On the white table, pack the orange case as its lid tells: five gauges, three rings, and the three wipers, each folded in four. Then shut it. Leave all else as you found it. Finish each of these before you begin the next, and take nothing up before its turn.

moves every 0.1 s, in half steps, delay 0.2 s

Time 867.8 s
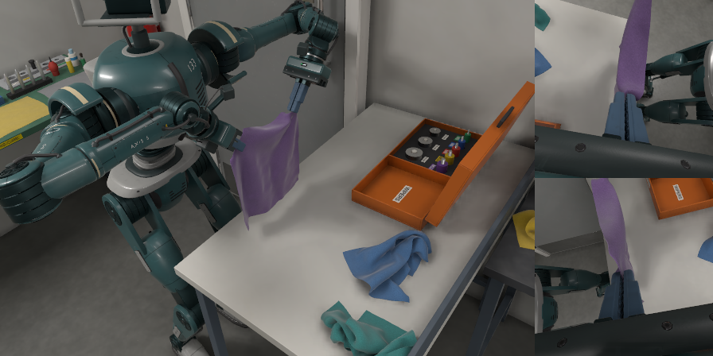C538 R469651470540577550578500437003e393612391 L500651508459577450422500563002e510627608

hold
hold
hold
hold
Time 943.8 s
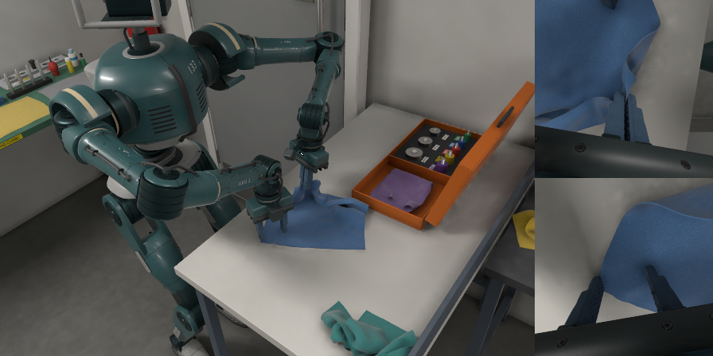C538 R482721467499600500589500546054e438635414 L506706496488599491439500579003e528640574

R498506501
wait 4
R500506500500500500490
R500504500500500500490
R498504501502500499490
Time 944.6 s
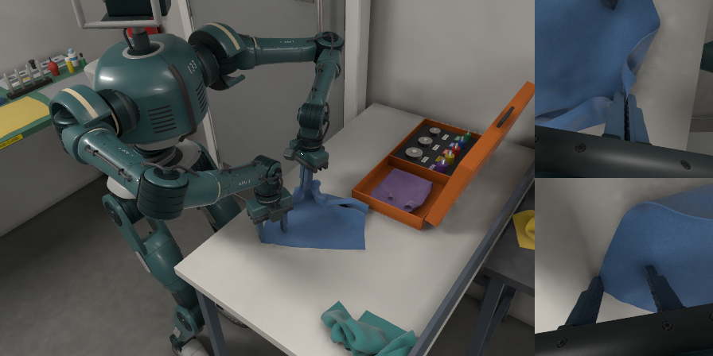C538 R482721467500600500589501546054e438636414 L506706496488599491439500579003e528640574

R498504501502500499490
R498504501500500500490
R500504500500500500490
R500504500500500500490
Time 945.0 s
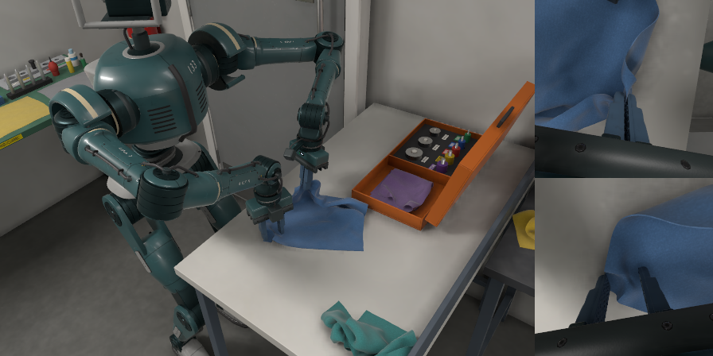C538 R482721467500600500589500546034e438636414 L506706496488599491439500579003e528640574

R500504500500500500490
R500504500500500500490
R500504500500500500493
R500504500500500500494
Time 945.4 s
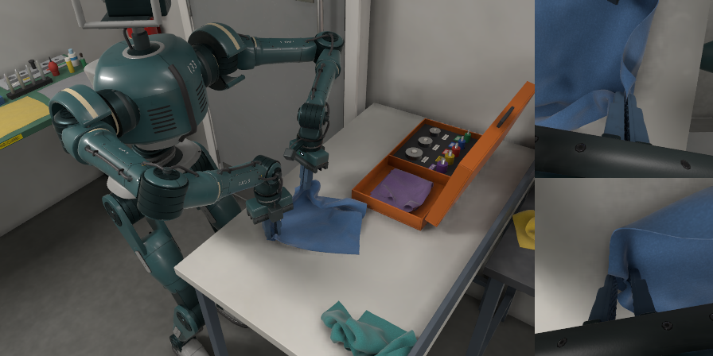C538 R482721467500600500589500546015e438636414 L506706496488599491439500579003e528640574

hold
R497504499500500500495
hold
hold
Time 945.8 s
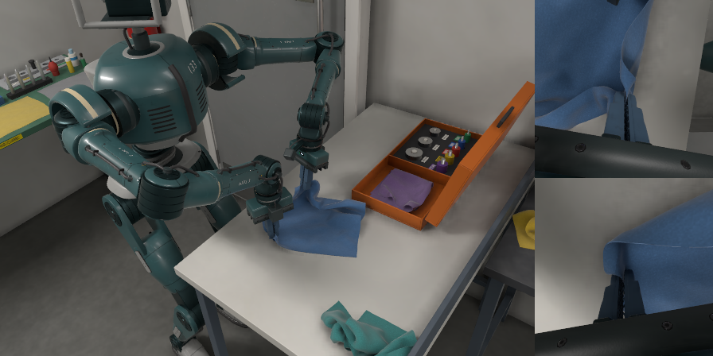C538 R482721467500600500589500546004e438636414 L506706496488599491439500579003e528640574

hold
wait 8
R501490497504508502500 L505488497498498501500
R502470492506516503500 L509474492498498504500
R507450489508522502500 L512460489496496505500
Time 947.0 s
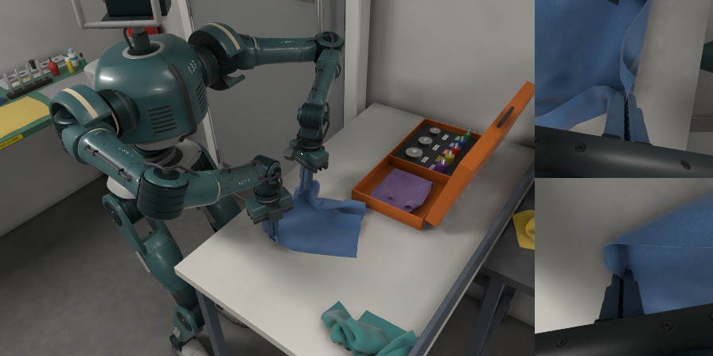C538 R482721467500600500589500546002e438636414 L506706496488599491439500579003e528640574

R508440486511526503500 L515452487494494506500
R510436485511528503500 L519450485493494508500
R510438485511528503500 L521452484493496508500
R513436483511528503500e481472483 L521454481493496508500e501490502
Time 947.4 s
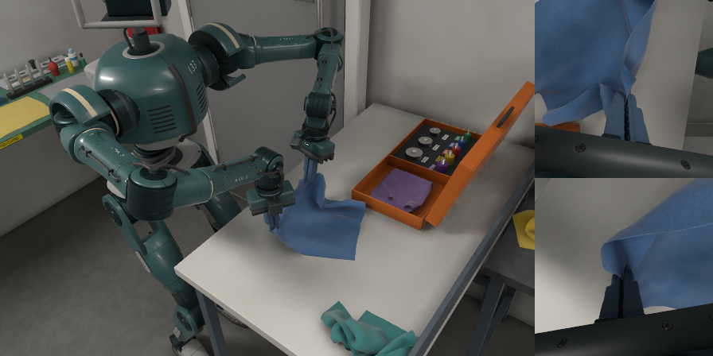C538 R483710464499600507596499529002e435632410 L509697494484598486436500577003e528637576

R515438482513528502500e479474484 L523456480492494509500e500486504
R518442479516526500500e476480482 L525456479490494510500
R521444477519526496500 L527456478490494510500
R523444476519526494500 L526458476490494510500
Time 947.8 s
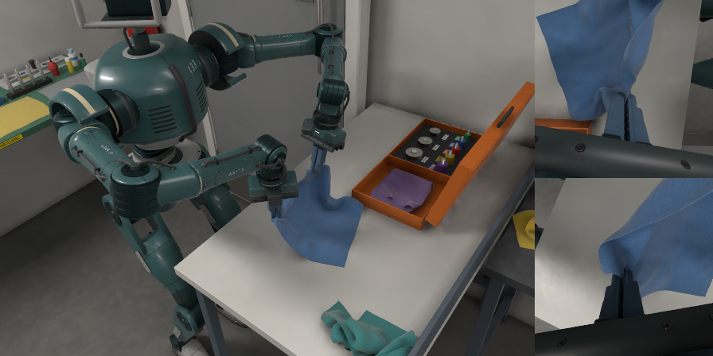C538 R486696460499599517600499509002e430627406 L514686490478595480433500574003e528635576

R524446473519528494500 L527458475489494509500
R527446471519528494500 L527458475489494509500
R528446473518526495500 L527458478490494510500
R527446471520526495500 L527456478490496510500
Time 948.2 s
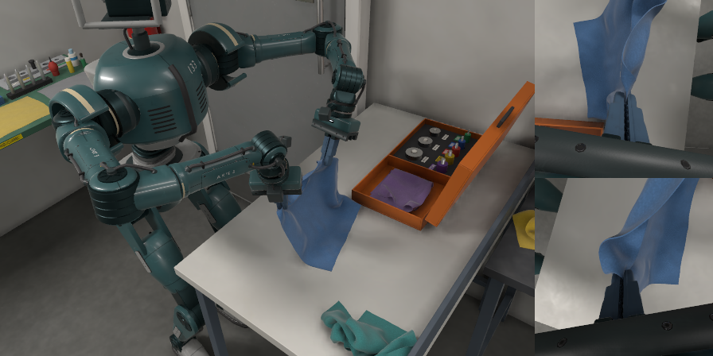C538 R492684455508595530599496487002e423625401 L520677485472592471430501571003e528633576

R527444471520526495500 L527456478490496510500
R527446471519526494500e481490490 L527458475492494509500
R527446471519526494500e482486492 L527458475492494509500
R527446471519526494500e482492492 L527458478489494509500e501488486
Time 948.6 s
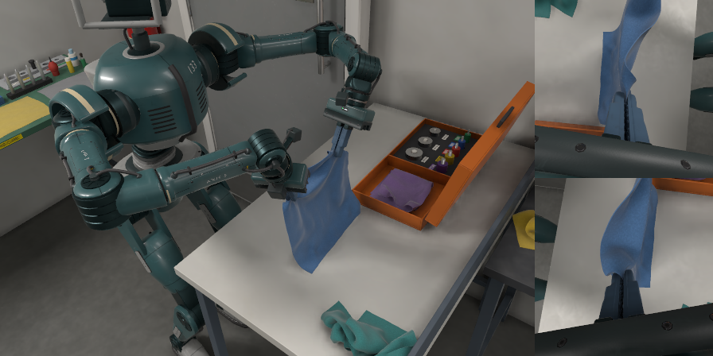C538 R498672448519589541594495468002e418624398 L526667480466587463427501568003e529632573

R529444470518528495500 L528456477489494509500
R529444470518528495500 L528456477490494510500
R527448471519526494500 L527460478490494510500
R520458475515520494500 L521468484492494507500
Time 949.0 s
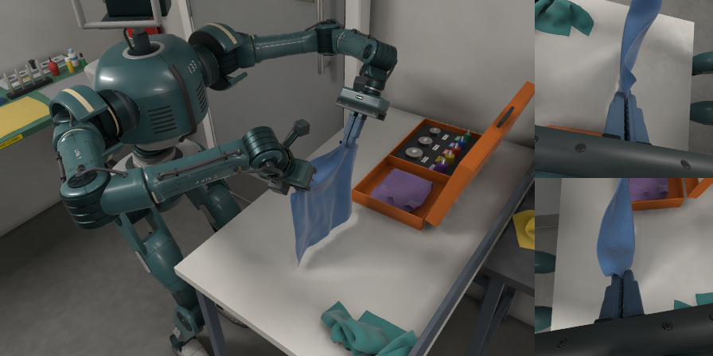C538 R504660442532582548585497448002e415622396 L532658475462581455424501565003e529630570

R512472484510512497500 L512478489496496505500
R506486494503506498500 L506490494
L503498498498500501500
L500500500
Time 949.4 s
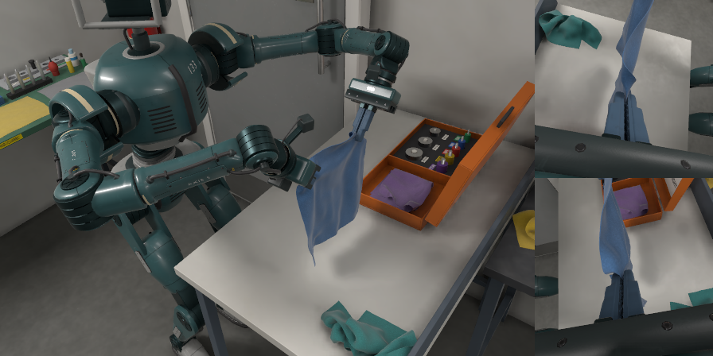C538 R508652437541576551578500437002e413622395 L536651472459576450422499563003e530629566

hold
hold
hold
hold
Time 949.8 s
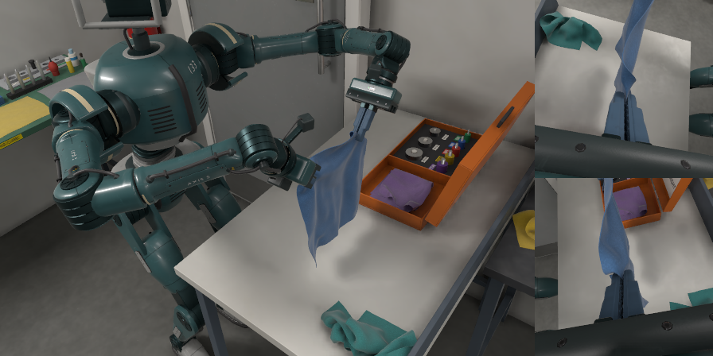C538 R508652437541576551578500437002e413622395 L536651472459576450422500563003e530629566

hold
hold
R497512502 L497512502
R492524507 L493526504
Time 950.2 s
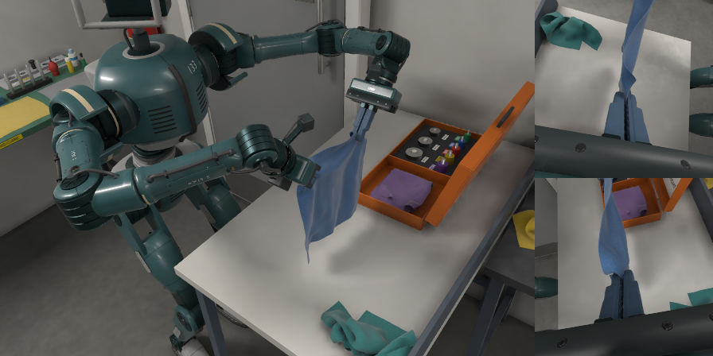C538 R508652437541576551578500437002e413622395 L536651472459576450422500563003e530629566

R488536511501502502500 L491538508
R485542513501500502500e487512493 L488542511
R479542516498494501500 L481542515501508497500
R475540521497488502500 L474540519502514496500
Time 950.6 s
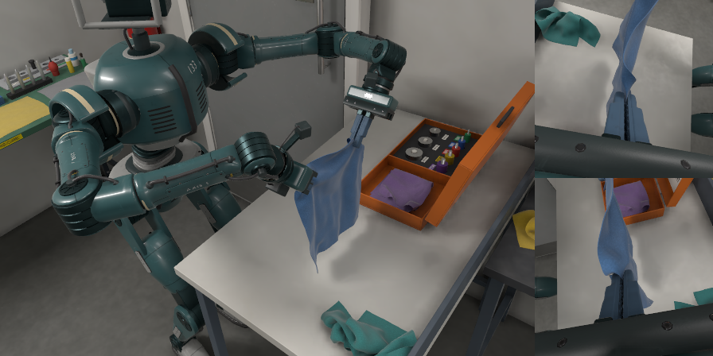C538 R506658439540576551578501437002e411624395 L534657473459576450422500563003e530631568

R472540523497486502500 L472538523502516496500
R470536524497484502500 L471536526503516498500
R470534524497484502500 L471534526503518498500e496506514
R472536523497482502500 L470534524502518496500e496504514
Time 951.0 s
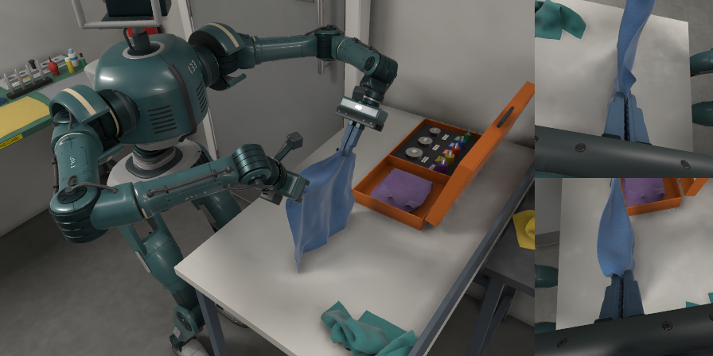C538 R500667444535578552583500444002e409627394 L529666477456578455429501570003e529635572

R470536524497482502500 L470534524502516496500e496506514
R469536527497482502500 L470534524503516498500e496506514
R470534524497484502500 L470534524502518499500
R470534524497484502500 L470534524501518497500
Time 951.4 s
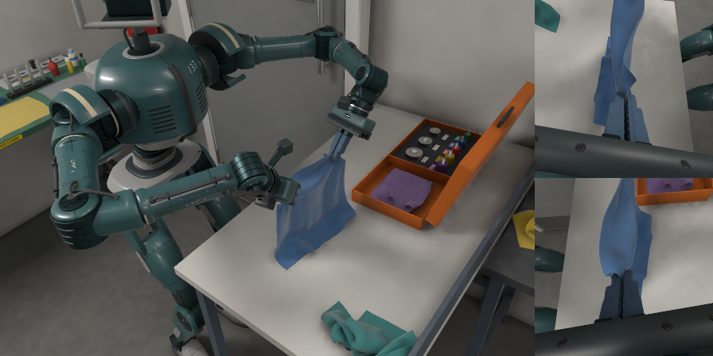C538 R494674449527579554590500456002e408630393 L522674482453580462438501579003e528636575

R470536524497482502500e500506500 L471534526502518496500
R470536524497482502500 L471534526502516496500
R470532524495484503500 L471534526504516495500
R469532527492484502500 L470532524503516494500
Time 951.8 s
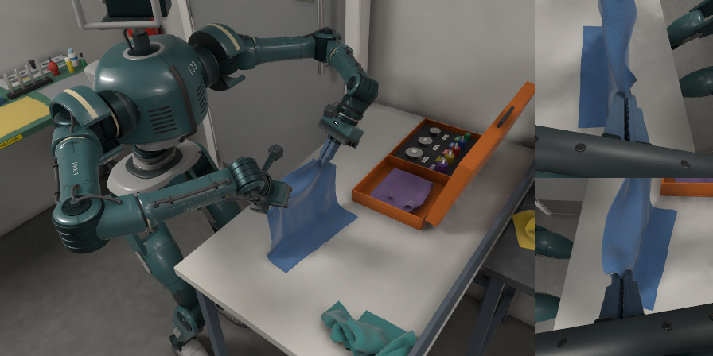C538 R487682454519581555595500468002e408633393 L516681488450582470449501586003e527638578

R469532527489486501500 L468528525504514491500
R468530525488488502500 L469528527503512489500
R466530526488488502500 L467528528505510488500
R469528527488488502500 L466528526505510488500
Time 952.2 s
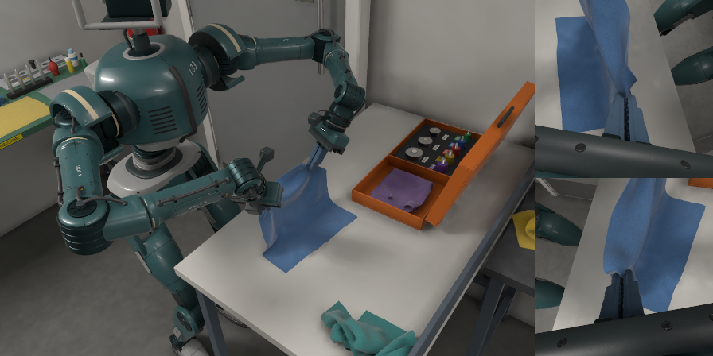C538 R480689460512585552598500478002e409634394 L509688493452585478459501591003e526640580

R469528527488488502500 L468528525505512488500
R469528527487488501500e515494506 L469528527503512489500
R466530526487488501500e515494506 L469528527503512489500
R466528526488488502500e518498508 L469526527505512488500
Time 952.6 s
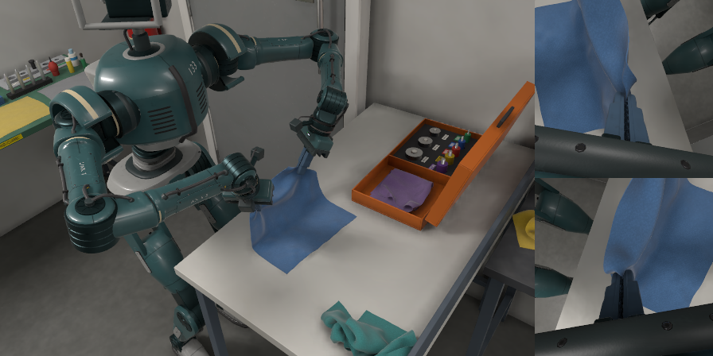C538 R473695466506590544599499487002e411635395 L502695499459590484467501594003e525641582

R468528525488488502500e522498511 L466526526505512488500
R469528527487488501500 L468526525503512489500
R469528527487488501500 L469528527503512489500
R470526524489488501500 L471526526505512488500
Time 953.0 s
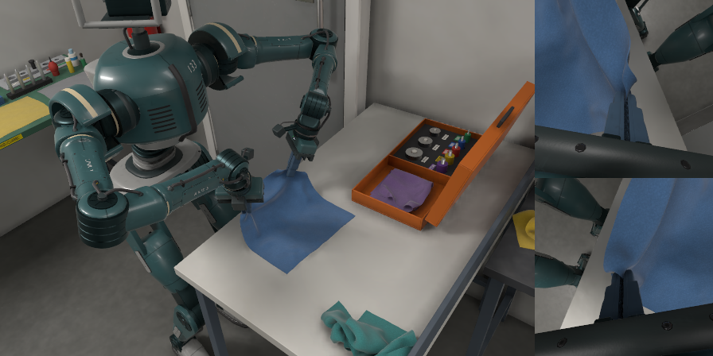C538 R466702472502593535600499496002e416634397 L494701505466594490476501597003e524641584

R476520518492490502500 L477520520504510491500
R485514513494494501500 L484512512502506495500
R491508508 L491506505
R497502502
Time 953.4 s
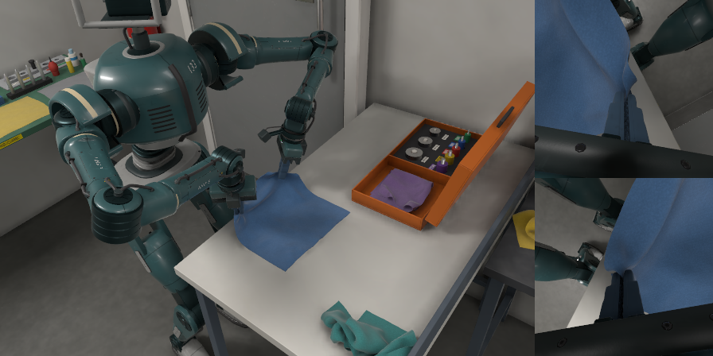C538 R460707476499596528600500504002e421635399 L489706510472596495484500599003e524643584

hold
hold
R505496497503508498500 L505498497499492503500
R509494492508516498500 L509494492498484508500
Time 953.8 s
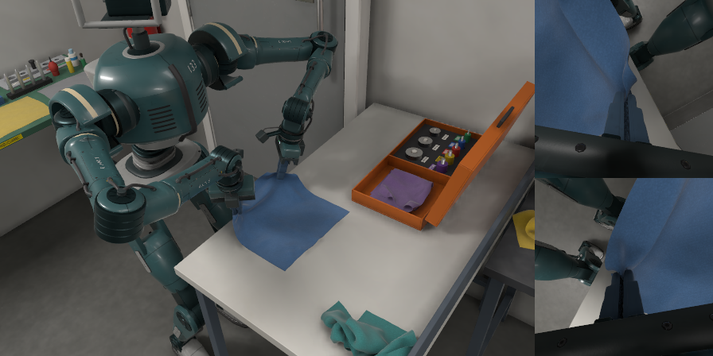C538 R459707477498596528600500505002e422635400 L488706510473596495484500599003e524643584

R513492490514522497500 L513490490493478513500
R515488487517528497500 L515488489493472516500
R515486487519530496500 L515488487493470516500
R517488486518530495500 L517488486493470516500
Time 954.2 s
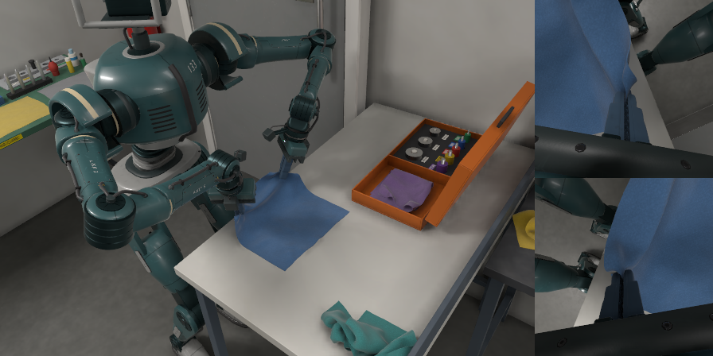C538 R461706475504594535600499491002e417636398 L490705508467594488471502596003e523642587

R517490486516530496500e462506485 L517488486493470516500
R518488487516530496500e465504487 L517490486494470517500
R520488486518530495500e465508490 L517490486494470517500
R521490484516530496500 L518492483493470516500
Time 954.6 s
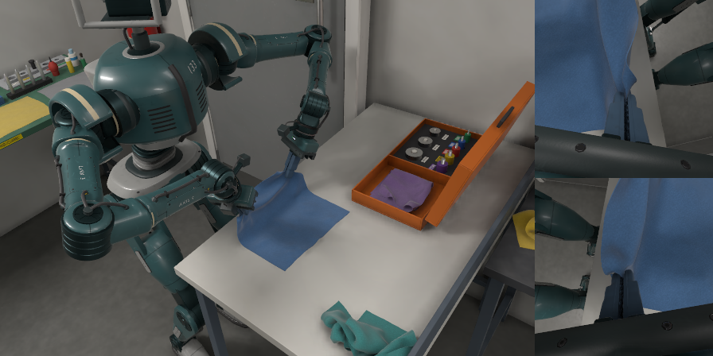C538 R465703472516588544595498469002e408638394 L494702505460588475450502586003e520641593

R519496485509532500500 L518494483497468506500
R519498485501534502500 L519498485503466501500
R519498485498534504500 L519498485503466498500
R519500485496534505500 L519500485505466497500
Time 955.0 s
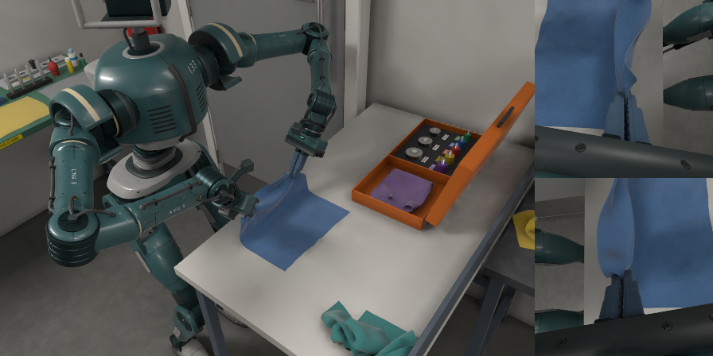C538 R469702469529584546585501447002e402640392 L498701502461584463430499572003e518640596

R519500485496534505500 L519500485507466496500e505490497
R519502485496534505500 L519502485505466497500e505494493
R519502485496534505500 L519502485505466497500
R519502485496534505500 L519504485505466497500
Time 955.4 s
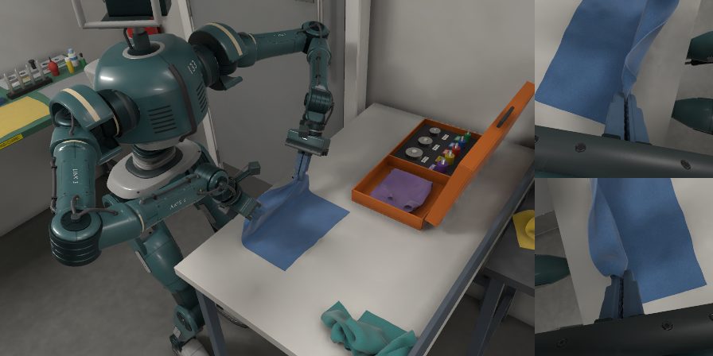C538 R474701466536586535568501427002e403640392 L502701498473586457414499551003e519639596

R518504483496534505500 L521504484506466494500
R518506483496534505500 L520504486507466496500
R520508482493532508500e528498509 L521506484510468497500
R521510481493528513500e538492515 L524512482512472498500
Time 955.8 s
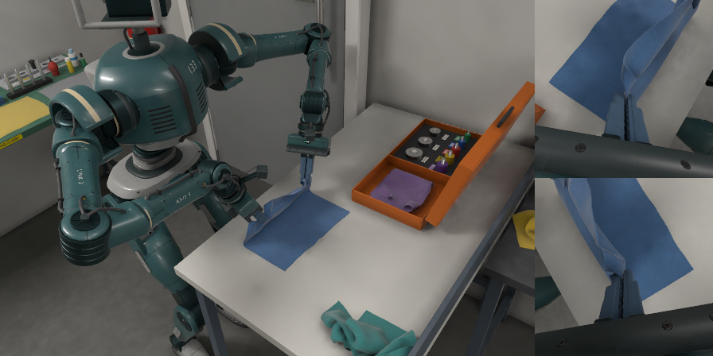C538 R478702462541589523547501412002e406641393 L507701495487589456404499528003e520640594

R527516478494524517500 L528518480517476497500
R527522478496522521500 L528520480521478497500
R527522478494520522500 L527522478524480498500
R527520478494518522500 L527522478522482499500
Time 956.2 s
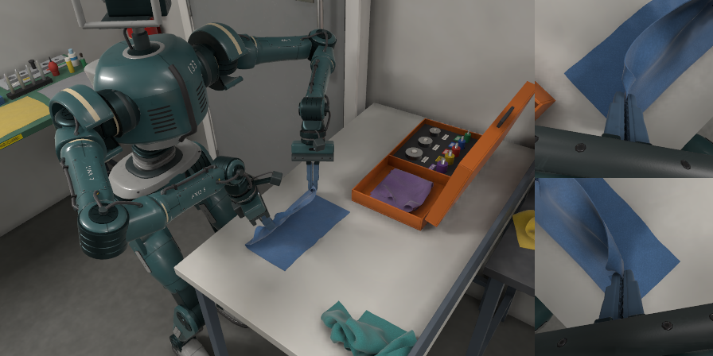C538 R483705458534593511528500404002e414641396 L512704491497593464400499508003e523642586

R520516482495516516500 L521516484518486499500
R512510489497510511500 L513510490511490499500
hold
L503502501502498499500
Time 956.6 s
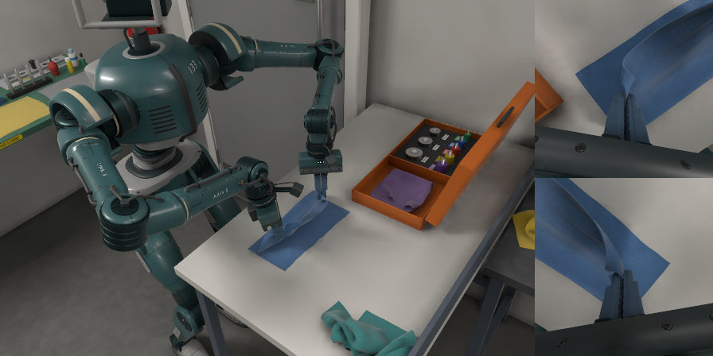C538 R488709454522598504516500401002e422641401 L517708487500598478400499495003e527645573

R500500500
hold
R500500500500502500500
hold
R500502500 L500502500503500501500
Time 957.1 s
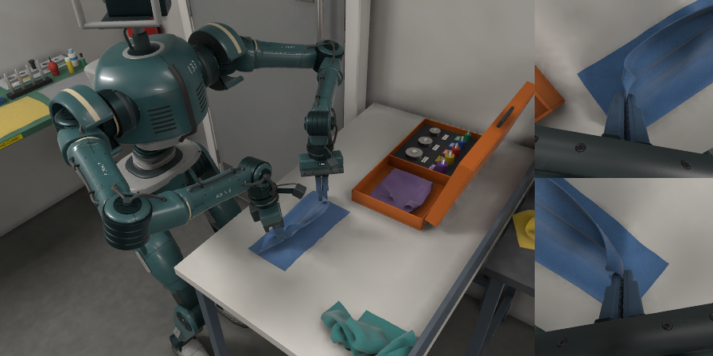C538 R488710453520598503515500401002e423641402 L517709487501598480400500494003e527645572

R497508499498500505500 L503508498505500502500
R496514500497502511500 L504512495510498501500
R496520500497504515500 L507518496514496501500
R493522499498506517500 L508522493516496500500
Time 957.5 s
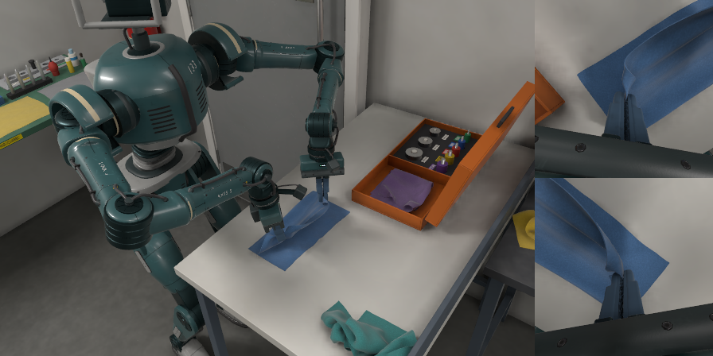C538 R488711454518598502515500401002e424641402 L518710486501598482400499494003e528645570

R493522499499506519500 L508522493519496501500
R494522501498504517500 L507518496519498501500
R496516500498504513500 L507514496513498499500
R496510500498502508500 L503510498507498501500
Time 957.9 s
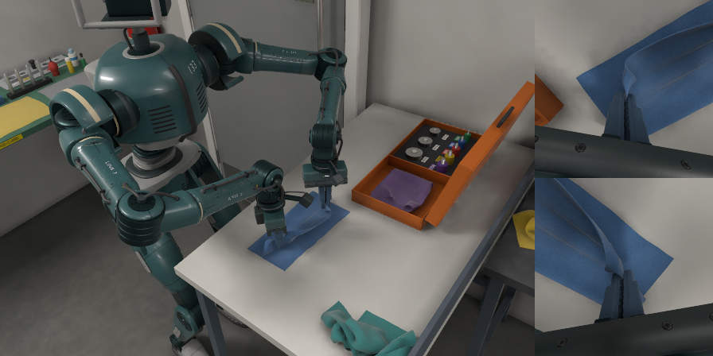C538 R487715454505600501511500401002e428643405 L519714485500600495400499491003e529647562

hold
R499502498 L501502502502500499500
hold
hold
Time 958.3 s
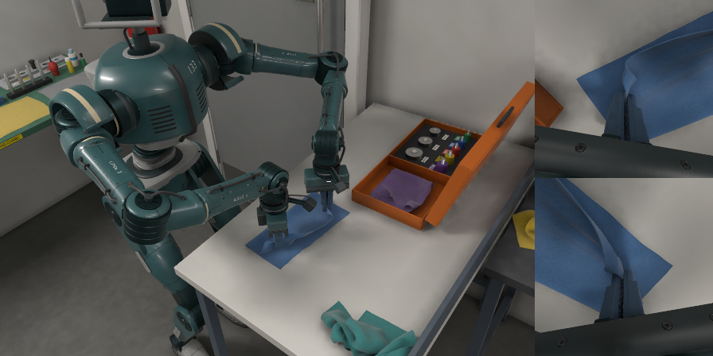C538 R486717454500600500510500401002e430644408 L520716484499600500401499490003e529648558

R499500498498500501540 L503500501500500500540
R499500498500500500540 L503498501500500500540
R500498496500500500540 L503498501499500498540
R501496497500500500540 L502496499499500498540
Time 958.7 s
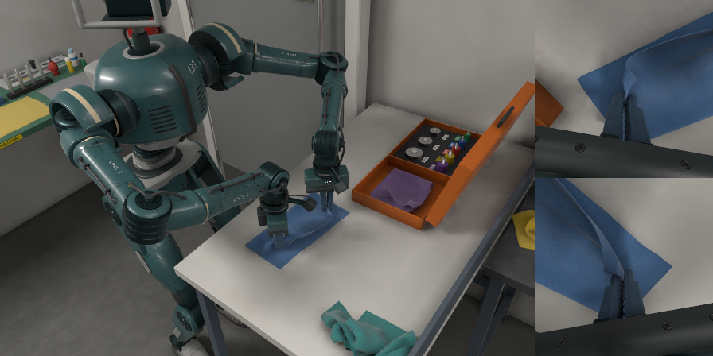C538 R486718454500600500510500401008e430644408 L520716484499600500400499490009e529648558

R501494497500500500538 L504496500500500500538
R500496496 L504496500
R500496496 L504496500
hold
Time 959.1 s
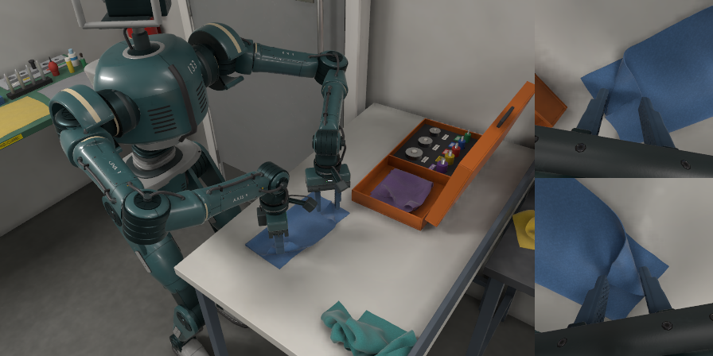C538 R486717453500600500510500401044e430644407 L521716484500600500400500490045e529648558

R501498497 L503498501
hold
hold
hold
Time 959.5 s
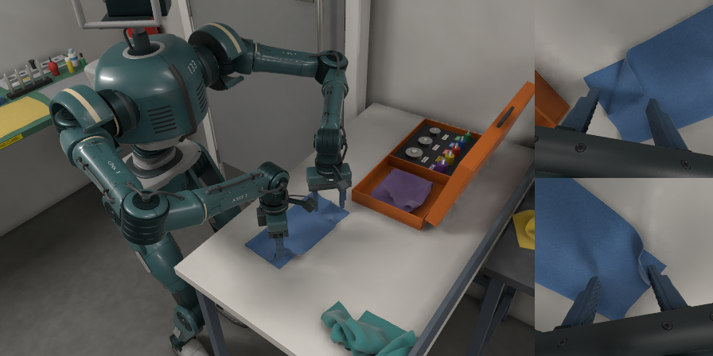C538 R486716452500600500510500401060e429644407 L521715484500600500400500490060e529647558

hold
R500484500 L500484500500500500510e503486501
R500468500 L500466500
R500454500 L499450498
R498446497e498466492 L496442498500498500500
R498444488500502500500 L490444494500492500500
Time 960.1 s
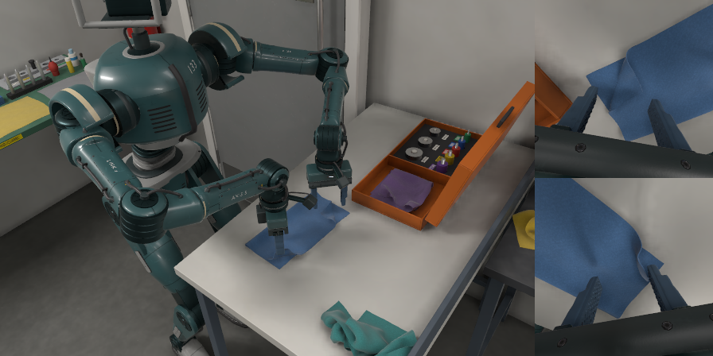C538 R487713452500600500510500401060e429642406 L521711484500600500400500490070e529645558

R494448478500504500500 L484454493500484500500
R491458464500506500500 L480464488500476500500
R488466454500508500500 L478470485500470500500
R489472451501508502500 L473474485500468500500
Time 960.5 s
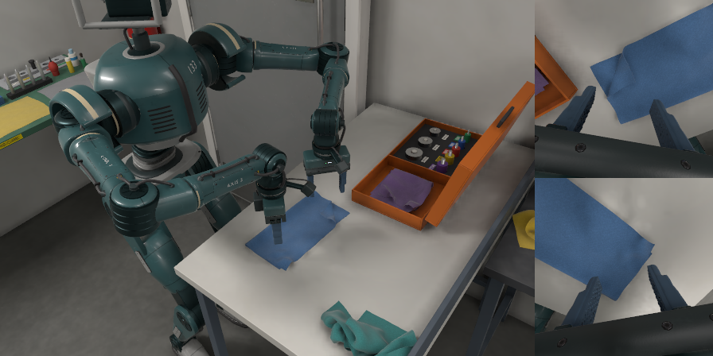C538 R486701450500600500509500400060e427635404 L519700483500600500401500484070e530641558

R488474450501508502500 L471474484500468500500
R487474448498508501500 L471476482500468500500e500488472
R488474450500508500500 L471476482500470500500e500484472
R489472449500508500500 L471476484500468500500
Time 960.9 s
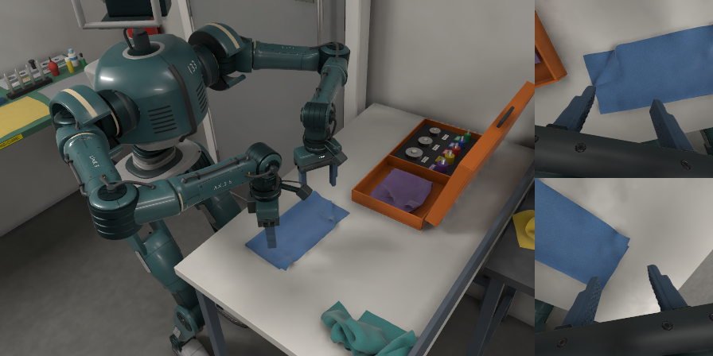C538 R483694439500600500503500400060e420632399 L514693480500600500408500461070e530640554

R488474450500508500500 L471476484500468500500
R488474450500508500500 L472476483500468500500
R489474451500508500500e474480490 L472476483500470500500
R492480461500506500500e483484494 L479482487500476500500
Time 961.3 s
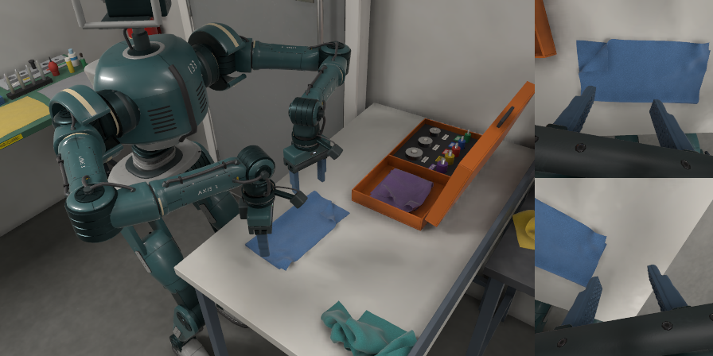C538 R481688428500600500497500400060e413629395 L507688476500600500420500440070e530637548

R493488476500504500500 L486488492500484500500
R498494488 L494494497
hold
R500500500
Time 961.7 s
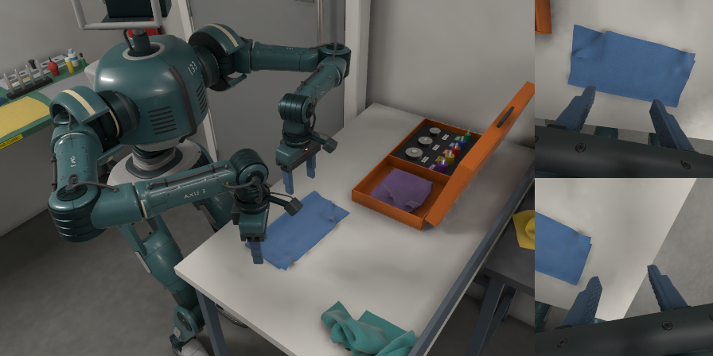C538 R479684419500600500492500400060e408626393 L502684474500600500432500426070e530636543

hold
L500504500
L499518498
L498534497
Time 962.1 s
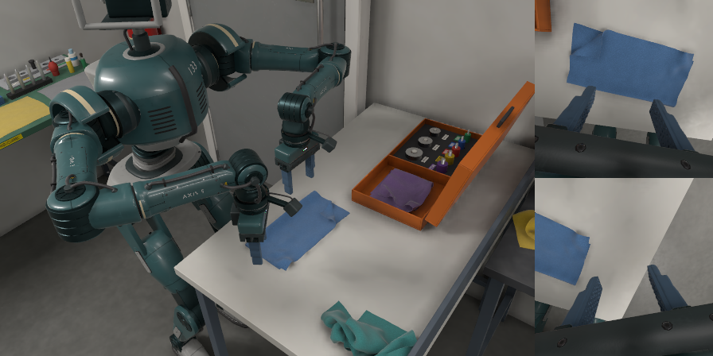C538 R479684419500600500492500400060e408626393 L502684474500600500432500426070e530636543

L497548495
L494560494
L493564492
L495564491500502500500
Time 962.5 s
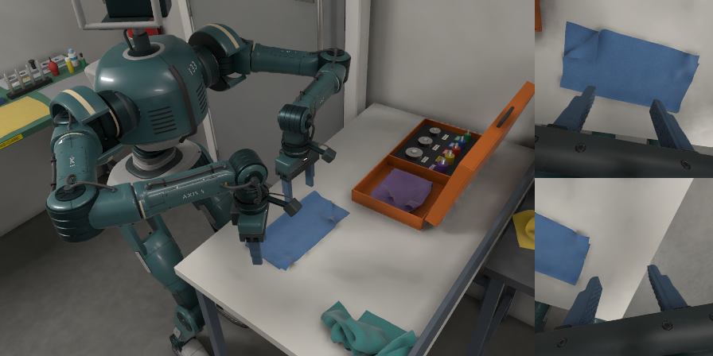C538 R479684419500600500492500400060e408626393 L502692473500600500433500426070e529639543

L496564493e493524492
L494564494
L495564496
L497562499
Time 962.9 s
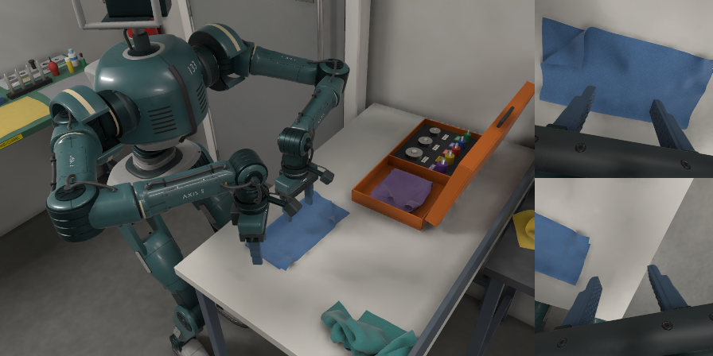C538 R479684419500600500492500400060e408626393 L500706471500600500432500427070e528646541

L500546500
L500530500
L500514500
L500504500
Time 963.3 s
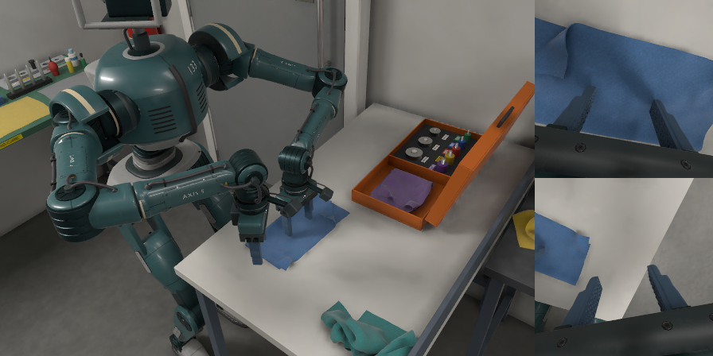C538 R479684419500600500492500400060e408626393 L500718471500600500432500427070e526652540

hold
L500500500
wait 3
L500502500
L500504500
L500506500
L500506500
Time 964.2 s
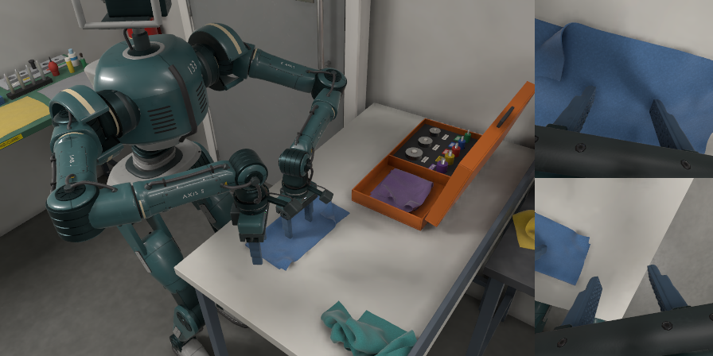C538 R479684419500600500492500400060e408626393 L500720471500600500432500427070e526653540

L500504500
L500506500
L501506502501500502500
hold
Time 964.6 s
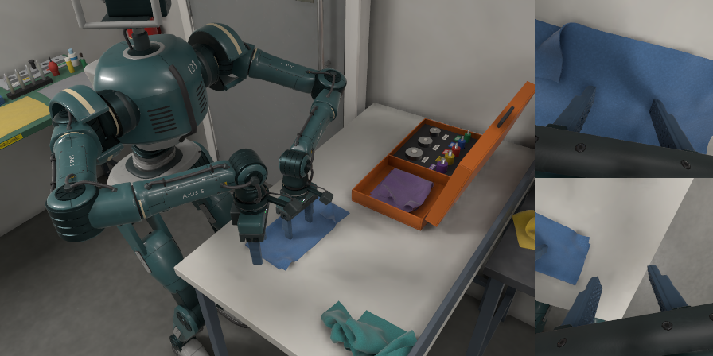C538 R479684419500600500492500400060e408626393 L500720470500600500432500427070e526653540

hold
L500504500500500500490
L500504500500500500490
L500504500500500500490
